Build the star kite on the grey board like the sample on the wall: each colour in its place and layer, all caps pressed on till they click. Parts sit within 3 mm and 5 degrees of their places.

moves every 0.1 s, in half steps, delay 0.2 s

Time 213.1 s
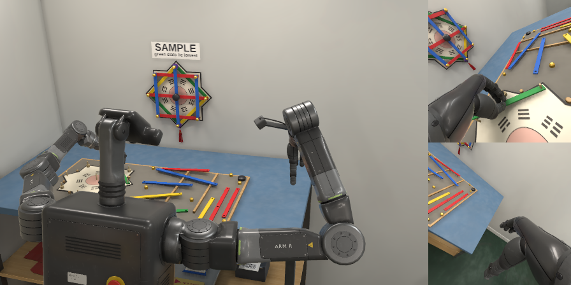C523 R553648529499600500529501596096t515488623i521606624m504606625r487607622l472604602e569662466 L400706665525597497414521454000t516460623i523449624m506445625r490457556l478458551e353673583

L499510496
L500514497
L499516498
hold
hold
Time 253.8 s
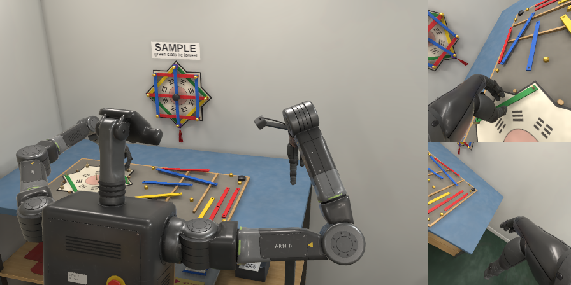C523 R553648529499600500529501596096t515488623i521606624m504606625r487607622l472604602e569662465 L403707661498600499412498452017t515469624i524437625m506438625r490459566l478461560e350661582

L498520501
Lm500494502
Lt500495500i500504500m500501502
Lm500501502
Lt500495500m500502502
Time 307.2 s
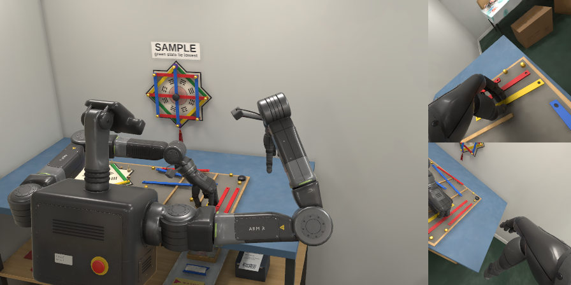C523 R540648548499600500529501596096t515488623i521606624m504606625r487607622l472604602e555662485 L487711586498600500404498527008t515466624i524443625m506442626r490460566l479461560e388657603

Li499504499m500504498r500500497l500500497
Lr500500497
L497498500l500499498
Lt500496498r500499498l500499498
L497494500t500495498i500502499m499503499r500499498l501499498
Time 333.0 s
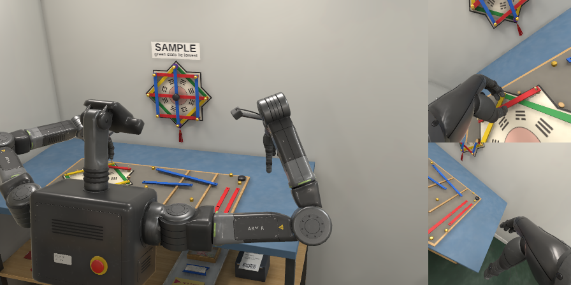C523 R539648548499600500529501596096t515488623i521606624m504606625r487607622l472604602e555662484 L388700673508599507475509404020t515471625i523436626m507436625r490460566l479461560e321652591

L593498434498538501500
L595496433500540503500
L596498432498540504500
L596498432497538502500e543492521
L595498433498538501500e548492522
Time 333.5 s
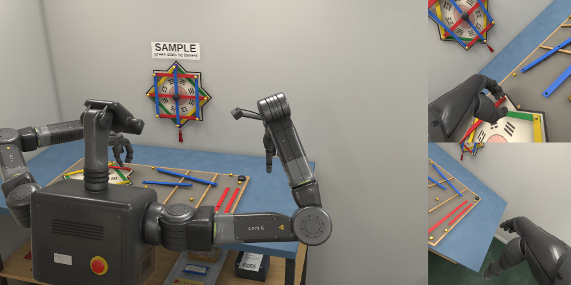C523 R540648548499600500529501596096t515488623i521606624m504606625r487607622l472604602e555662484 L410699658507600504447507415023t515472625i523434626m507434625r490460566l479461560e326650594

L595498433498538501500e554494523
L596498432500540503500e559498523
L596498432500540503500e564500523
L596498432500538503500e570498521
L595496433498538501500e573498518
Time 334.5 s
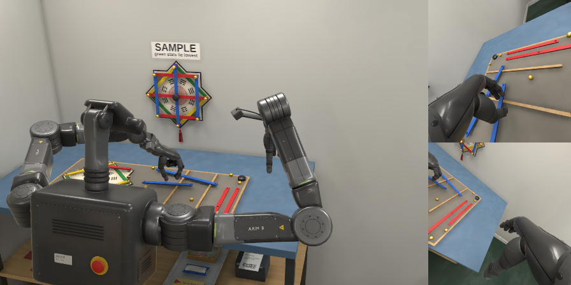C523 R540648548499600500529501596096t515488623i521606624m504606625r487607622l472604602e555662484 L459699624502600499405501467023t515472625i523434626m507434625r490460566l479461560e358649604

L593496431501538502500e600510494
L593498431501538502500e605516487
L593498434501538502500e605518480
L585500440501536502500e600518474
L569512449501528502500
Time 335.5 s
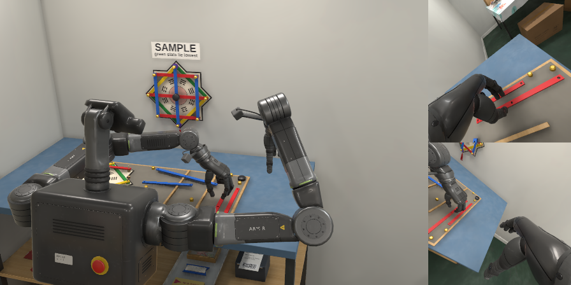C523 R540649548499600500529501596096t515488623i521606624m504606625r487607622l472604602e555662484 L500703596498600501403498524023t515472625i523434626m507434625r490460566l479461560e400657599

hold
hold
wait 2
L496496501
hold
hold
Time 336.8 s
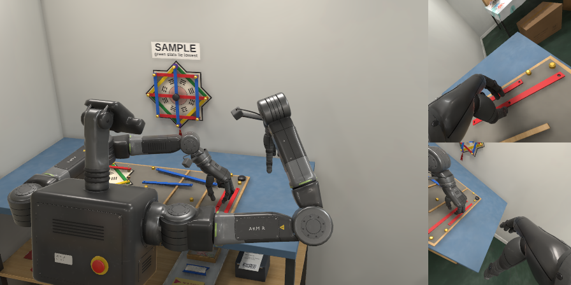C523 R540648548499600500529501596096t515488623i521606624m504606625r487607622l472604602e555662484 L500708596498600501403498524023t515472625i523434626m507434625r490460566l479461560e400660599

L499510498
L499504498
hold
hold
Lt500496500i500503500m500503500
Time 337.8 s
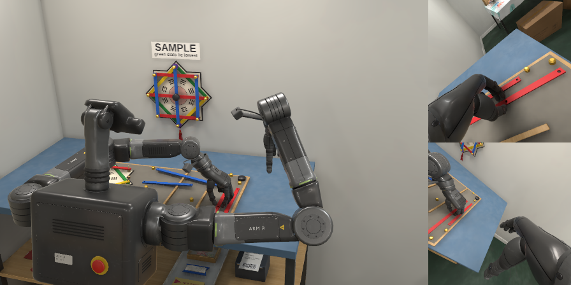C523 R540648548499600500529501596096t515488623i521606624m504606625r487607622l472604602e555662484 L500711596498600501403498524013t515467625i523439626m507439625r490460566l479461560e400661599

Lt500500499m499500500
Lt500495498i499503498m499502499
Lt501492497i499504497m500503498r500499498l500500498
Li499503498r500500497
Li500503499l501500497
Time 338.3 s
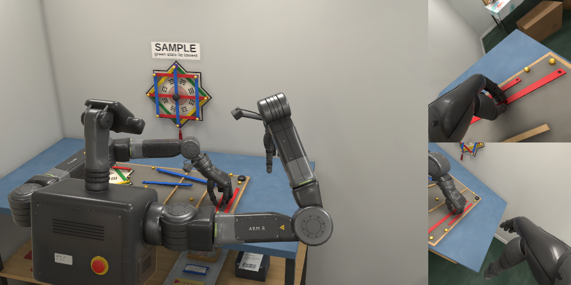C523 R540648548499600500529501596096t515488623i521606624m504606625r487607622l472604602e555662484 L500711596498600501403498524006t515464624i524444626m506442625r490460566l479461559e400661599

Lr500500497
Lt500496499r500500497l501499498
Lt500494498i499503499m499503499r500500497l500500498
L497498500r500500497l500500498
L497496500l500500498
L497494500r500499497l500499498
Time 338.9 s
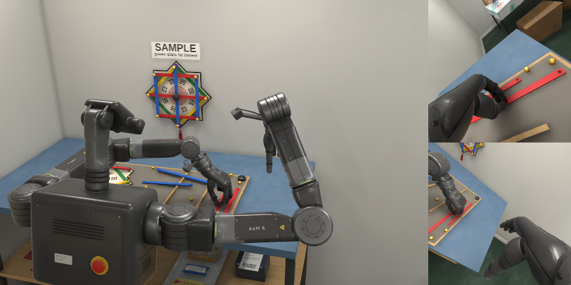C523 R540648548499600500529501596096t515488623i521606624m504606625r487607622l472604602e555662484 L500711596498600501403498524000t516460623i523446625m506444624r490460561l479460555e400661599

L497482500t501494498l500499498
L499470498l500499498
L499466498r499499499
L498474497l500499499e505482496
L496484498r499499499
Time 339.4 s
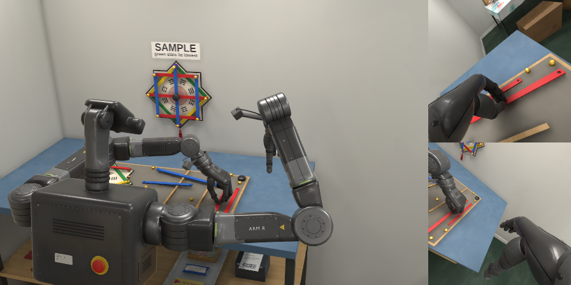C523 R540648548499600500529501596096t515488623i521606624m504606625r487607622l472604602e555662484 L500708596498600501403498524000t515459623i523447624m506443625r491459557l479459552e400660599

Lr500499499
L497496500
hold
hold
hold
hold
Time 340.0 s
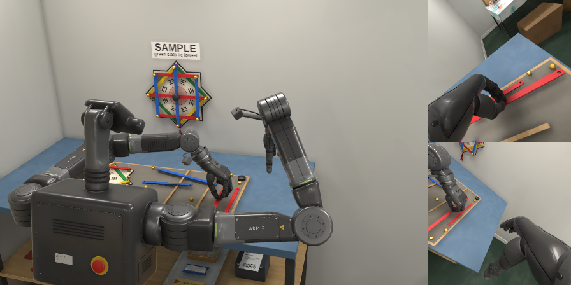C523 R540648548499600500529501596096t515488623i521606624m504606625r487607622l472604602e555662484 L500705596498600501403498524000t515459623i523447624m506443625r490458556l478458551e400657599

L497482500
L494466499
L484458505500496500500
L468462511500490500500
L445474523500480500500
L423488534499472498500e419472522
L405498543499466498500
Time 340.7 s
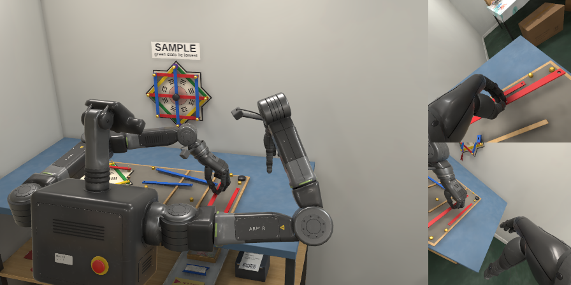C523 R540648548499600500529501596096t515488623i521606624m504606625r487607622l472604602e555662484 L496697598498600501402498520000t515459623i523447624m506443625r490458556l478458551e394653600

L397498546500462500500
L394498545500462500500
L394498545500462500500e400478502
L394498545500462500500e402480495
L394498548500460500500e406484490
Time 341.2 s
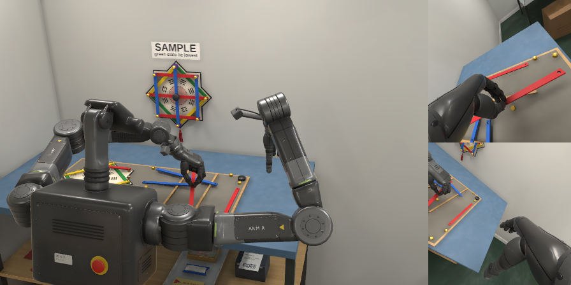C523 R540648548499600500529501596096t515488623i521606624m504606625r487607622l472604602e555662484 L475697608499600500400499492000t515459623i523447624m506443625r490458556l478458551e373648604

L396498547498462501500e411492486
L394498548498462501500e411492481
L394498545500462500500e416494477
L394498545500462500500e419500475
L397498546500462500500e423504472
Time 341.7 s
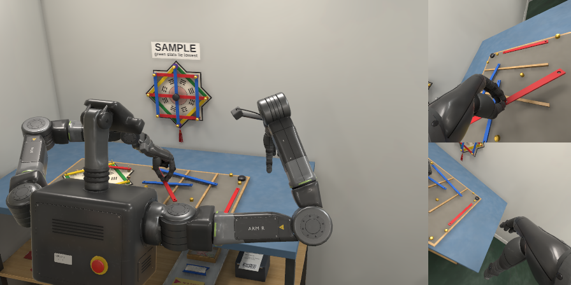C523 R540648548499600500529500596096t515488623i521606624m504606625r487607622l472604602e555662484 L448697620499600499409499459000t515459623i523447624m506443625r490458556l478458551e348644601

L394496548500462500500e428504469
L393498547500462500500e432506468
L393498547500460500500e435510466
L394500545500460500500e441512467
L394498548501462502500e445512466
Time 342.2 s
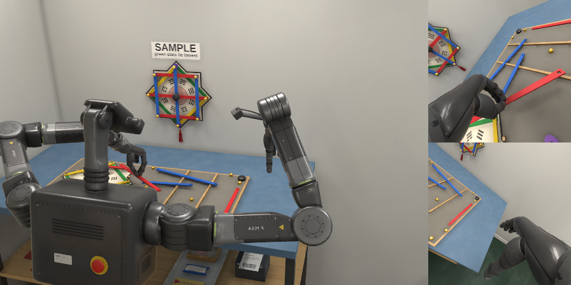C523 R540648548499600500529500596096t515488623i521606624m504606625r487607622l472604602e555662484 L422697632501600499427500431000t515459623i523447624m506443625r490458556l478458551e328645593

L396498547501462502500e451512467
L397498546500462500500e458514469
L397498546500462500500e461514471
L400500543501464502500e467512472
L419502535503470500500
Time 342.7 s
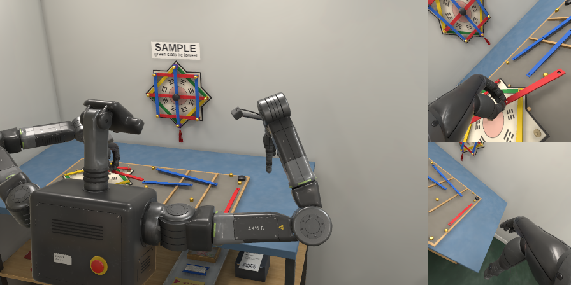C523 R539648548499600500529501596096t515488623i521606624m504606625r487607622l472604602e555662484 L393697645501600499458500409000t515459623i523447624m506443625r490458556l478458551e312649583

L440510527501478502500
L465516516500486500500
L482520506
L493512500
L499504498
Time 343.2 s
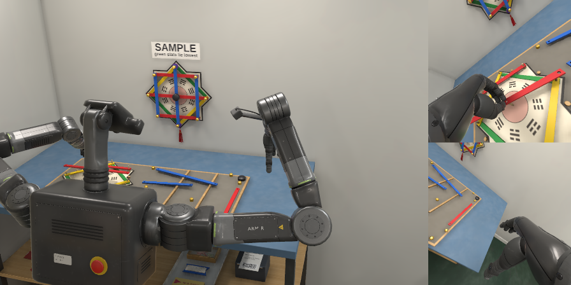C523 R539648548499600500529501596096t515488623i521606624m504606625r487607622l472604602e555662484 L378699653501600500477500403000t515459623i523447624m506443625r490458556l478458551e308651580

hold
hold
hold
hold
hold
hold
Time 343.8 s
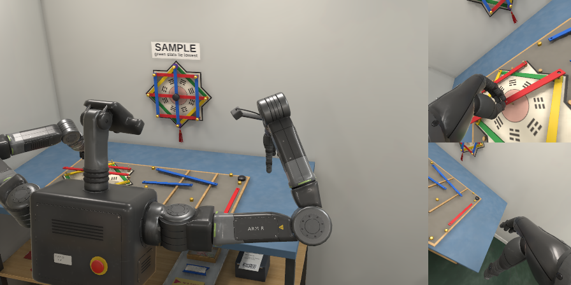C523 R539648548499600500529501596096t515488623i521606624m504606625r487607622l472604602e555662484 L377701653501600500477500403000t515459623i523447624m506443625r490458556l478458551e308652580

L500498497
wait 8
L499500498502498499500
L499500498506498498500
L498500497508500497500
L498500497
L499500498506500498500
L500500497506500498500
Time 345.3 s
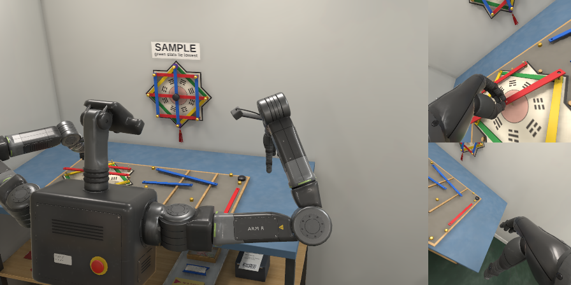C523 R539648548499600500529501596096t515488623i521606624m504606625r487607622l472604602e555662484 L377702653503600504478504403000t515459623i523447624m506443625r490458556l478458551e307653579

L500504497
L499508498
L499510498
L499510498
L499510498
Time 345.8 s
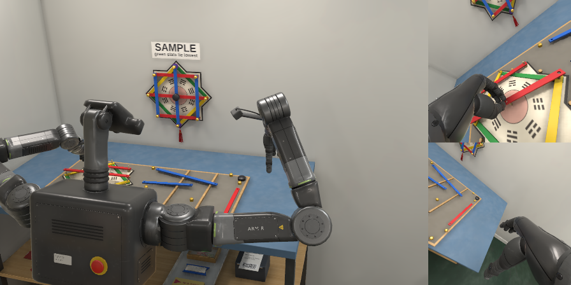C523 R539648548499600500529501596096t515488623i521606624m504606625r487607622l472604602e555662484 L377703653503600506478507403000t515459623i523447624m506443625r490458556l478458551e306654578

L499510498
L499512498
L499512498
hold
L498504497r500499500
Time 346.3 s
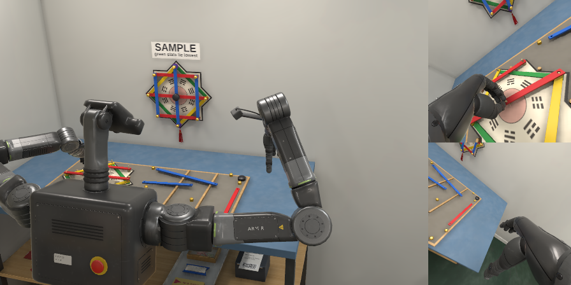C523 R539648548499600500529501596096t515488623i521606624m504606625r487607622l472604602e555662484 L377707653503600506478507403000t515459623i523446624m506443625r490458556l478458551e306655579

hold
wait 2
Lt500496499i500502500m500503499
Lt500502500i500497500m500499499r500502504l501501503
Lt500509501i501492500m500495500r500503508l501503505
Lt500512501i501491500m500493500r500502506l500502504
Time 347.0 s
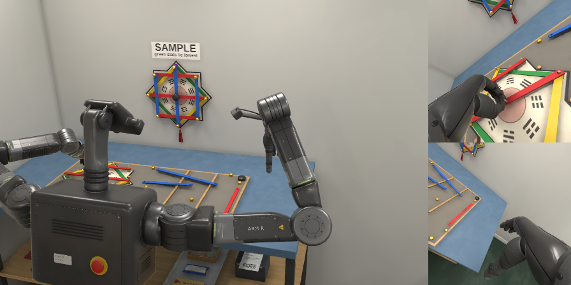C523 R539648548499600500529501596096t515488623i521606624m504606625r487607622l472604602e555662484 L377707653503600506478507403000t515459623i523446625m506443625r490457556l478458551e306656579

L500498500502500499500l500501502
Lr500500502l500500502
L499490498r500500502
L499474498r500500502
L506462495500502500500r500500502l500500502e503482500
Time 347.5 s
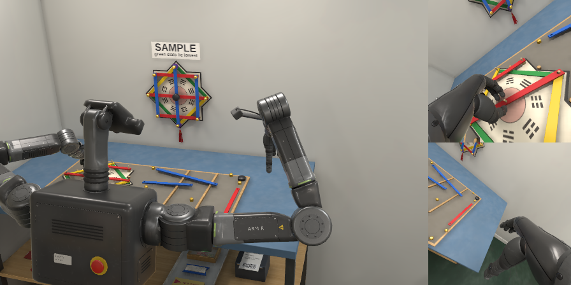C523 R539648548499600500529501596096t515488623i521606624m504606625r487607622l472604602e555662484 L377707653504600507478507403019t515470624i524437625m506436625r490460564l478461557e306656578

L518458491500506500500
L540466483498514501500t500502500i499498500m500498500
L564482475498522501500
L586492469498530501500
L599498462498534501500e540482535
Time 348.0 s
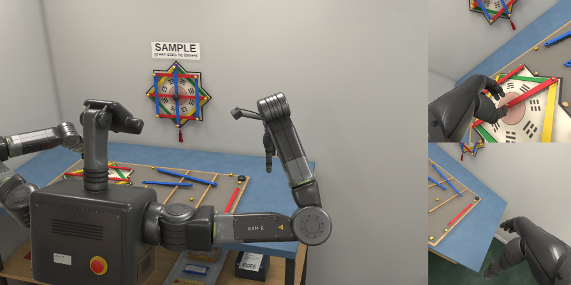C523 R539648548499600500529500596096t515488623i521606624m504606625r487607622l472604602e555662484 L381700651504600506474507404020t515471624i524436625m506435625r490460566l478461559e307653579

L604496459498536501500e547478537
L604498459498536501500e552478537
L606498459498536501500
L606496459500536500500
L605498460500536500500
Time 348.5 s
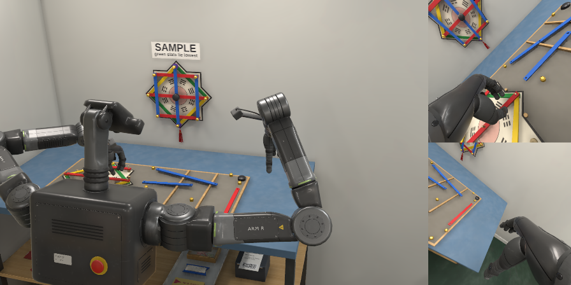C523 R540648548499600500529501596096t515488623i521606624m504606625r487607622l472604602e555662484 L408699641503600503445504417023t515472624i523435625m506434625r490460566l478461559e321647590

L602498460497536500500e570490535
L602498460498536501500e576488533
L604498459500536500500e582492531
L605500460500536500500e586498529
L603496461500536500500
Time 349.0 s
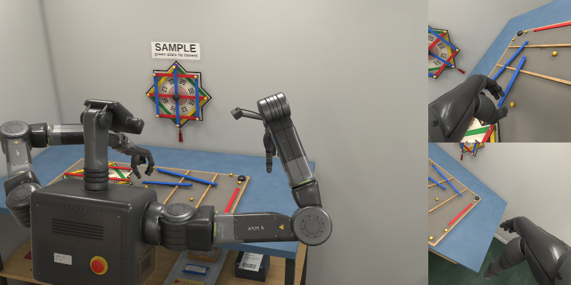C523 R540648548499600500529501596096t515488623i521606624m504606625r487607622l472604602e555662484 L432699632503600501423503436023t515472624i523435625m506434625r490460566l478461559e335645597

L602496460498536501500
L604498459498536501500
L606498459500536500500e601512513
L604498459501536502500
L604496459501536502500
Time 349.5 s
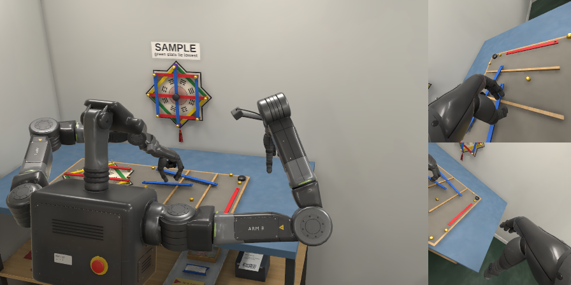C523 R540648548499600500529501596096t515488623i521606624m504606625r487607622l472604602e555662484 L459699622501600499407501464023t515472624i523435625m506434625r490460566l478461559e358646603

L602498460500534500500
L602498460500536500500e611526486
L604498459501536502500e617524474
L602496460503536500500e620524464
L598498461503534500500e619526452
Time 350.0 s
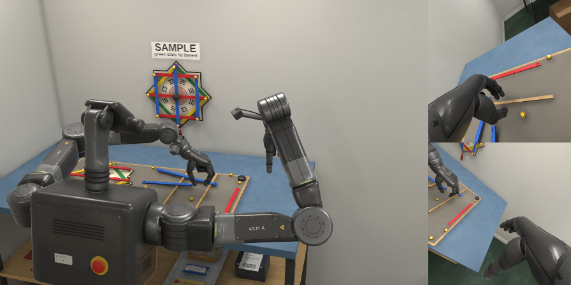C523 R540648548499600500529501596096t515488623i521606624m504606625r487607622l472604602e555662484 L486700612499600499400499495023t515472624i523435625m506434625r490460566l478461559e385651603

L582506467502528499500e609524449
L563518474500522500500
L538528484500514500500
L517528493
L503518498502502499500
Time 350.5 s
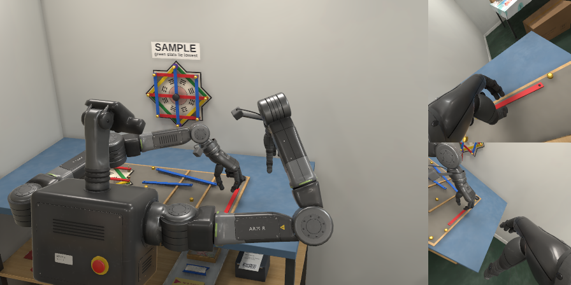C523 R540648547499600500529500596096t515488623i521606624m504606625r487607622l472604602e555662484 L511702603497600500403498523023t515472624i523435625m506434625r490460566l478461559e415659590

L497508500
hold
hold
hold
hold
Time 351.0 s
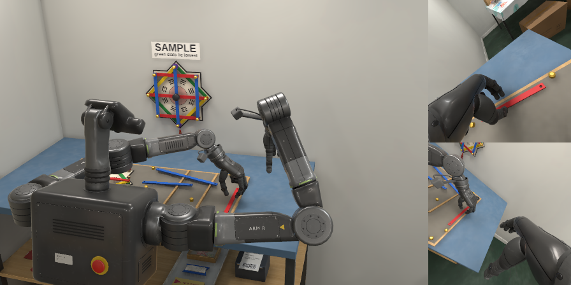C523 R540648548499600500529501596096t515488623i521606624m504606625r487607622l472604602e555662484 L512706603498600500403498525023t515472624i523435625m506434625r490460566l478461559e416661590

L496498498
hold
hold
L496496498
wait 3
L498506497
L498514497
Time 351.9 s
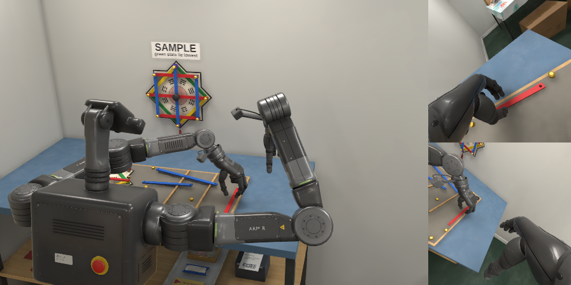C523 R540648548499600500529501596096t515488623i521606624m504606625r487607622l472604602e555662484 L512706603498600501403498525023t515472624i523435625m506434625r490460566l478461559e415661590

L498520497
L497520500
L497516500
L497510500
hold
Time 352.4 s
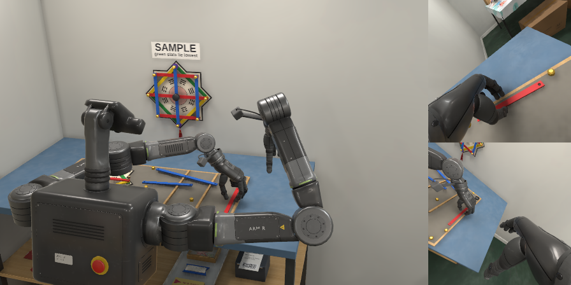C523 R540648548499600500529501596096t515488623i521606624m504606625r487607622l472604602e555662484 L512710602498600500403498525023t515472624i523435625m506434625r490460566l478461559e415663590

L498500497
Lt500498500i500501500m500502500
Lt500496500i500503500m500504500
hold
Lt500497500i500504500m500504500
Lt500497500i500504500m500504500
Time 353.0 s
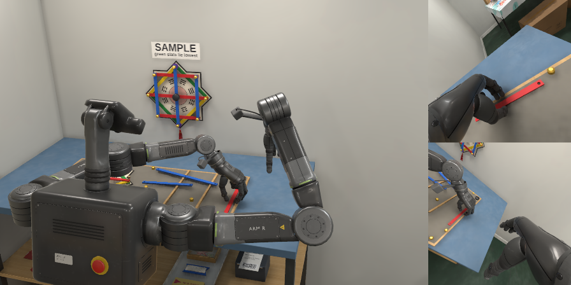C523 R540648548499600500529501596096t515488623i521606624m504606625r487607622l472604602e555662484 L512711602498600501403498525019t515470624i523436625m506436625r490460566l478461559e415664590

Lm500504500
Lt500497500i500504500m500504500
Lt499497500i500504500m500504500
Li500504500m501500500
Lt500502500i500504500m500499500
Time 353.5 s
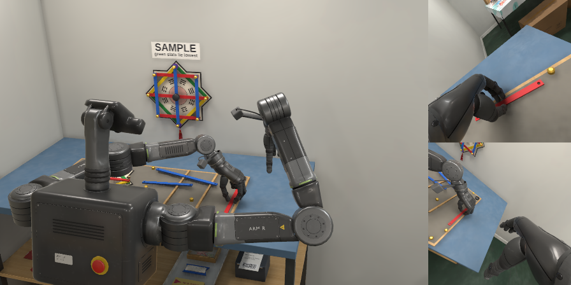C523 R540648548499600500529501596096t515488623i521606624m504606625r487607622l472604602e555662484 L512711602498600500403498525010t516467624i523441625m506441625r490460566l478461559e415664590

Lt500498500i500501500m500502500
Lt501494498i500502499m500504499r500500498l501500499
Lt501492498r500500497l501500497
Lt501492498i500502499m500504498
L497496500t500495499i499502499r500500497
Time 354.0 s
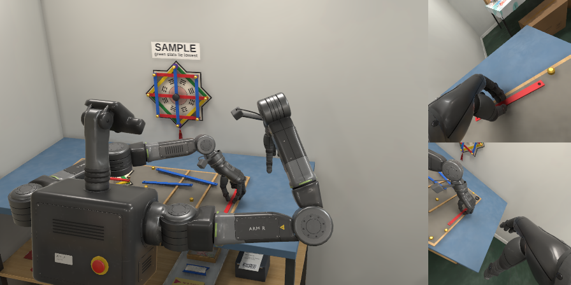C523 R540648548499600500529501596096t515488623i521606624m504606625r487607622l472604602e555662484 L512711602498600500403498525006t515465624i524444625m506443625r490460565l479461558e415664590

Lr500500497l500499498
L497494500
L496482498t500496499i500501500m500503499r500499498l500499498
L496470498t500495498i500502500r500499498l500499498
L498468497r500499497l500499498
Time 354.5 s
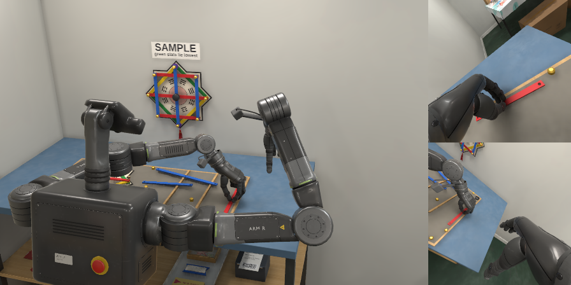C523 R540649548499600500529501596096t515488623i521606624m504606625r487607622l472604602e555662484 L512711602498600500403498525000t516461623i523446624m506445624r490460561l479460555e415664590

L498474497m499504498l500499498
L498484497r499499498l500499498
L497490500r499499498
hold
Lr500499499
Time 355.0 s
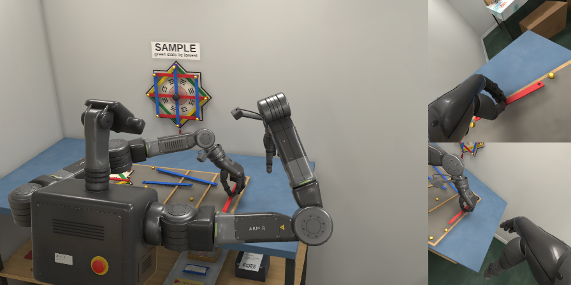C523 R540648548499600500529501596096t515488623i521606624m504606625r487607622l472604602e555662484 L512705602498600501403498525000t515460623i523448624m506444625r490459558l478458552e415661590

hold
Lr500499499
hold
L496490498
L496476498
L490462500500498500500
L477460502500494500500e478472511
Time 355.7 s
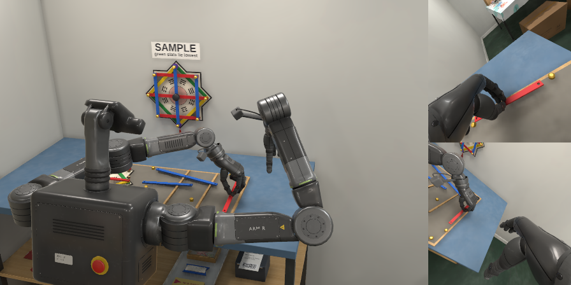C523 R540648548499600500529501596096t515488623i521606624m504606625r487607622l472604602e555662484 L512703602498600501403498525000t515460623i523448624m506444625r490457556l478458551e415660590

L456466508499488498500e448470531
L431482514499478498500
L409494517499472498500
L396498517498468497500
L390496519498466497500e380470533
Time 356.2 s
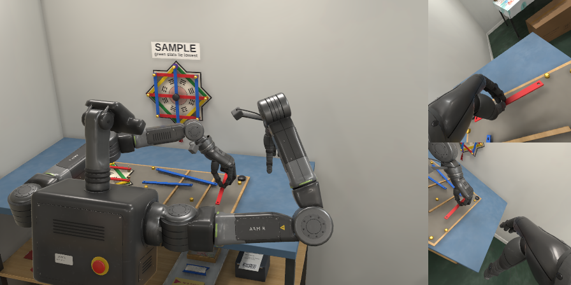C523 R540648548499600500529501596096t515488623i521606624m504606625r487607622l472604602e555662485 L499697605499600500401499511000t515460623i523448624m506444625r490457556l478458551e399653599

L387498518498464497500e381464520
L387498518499464498500
L389498517499466498500
L388498520499466498500
L388498520499464498500e395480488
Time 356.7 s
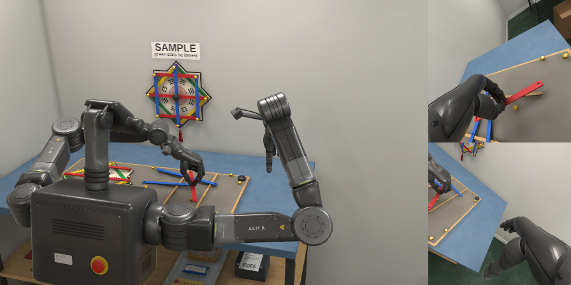C523 R540648547499600500529500596096t515488623i521606624m504606625r487607622l472604602e555662484 L472697610502600499402502480000t515460623i523448624m506444625r490457556l478458551e368645604

L390498519499464498500e401478481
L390498519499464498500
L390498519499466498500
L388498520499466498500
L388498520499466498500e407506461
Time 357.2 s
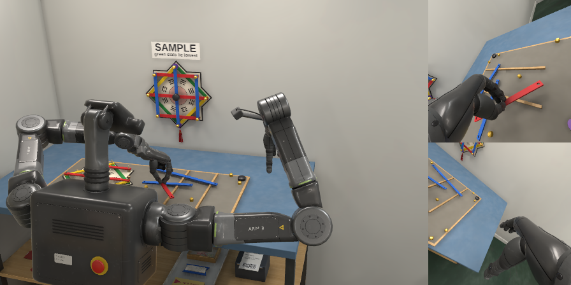C523 R540648548499600500529501596096t515488623i521606624m504606625r487607622l472604602e555662484 L444697615505600500413504451000t515460623i523448624m506444625r490457556l478458551e341642599

L388498520499464498500e411508456
L388498520502464499500e413514452
L388500520502464499500e415520448
L388498520502466499500e419522443
L390498519500466497500e426524440
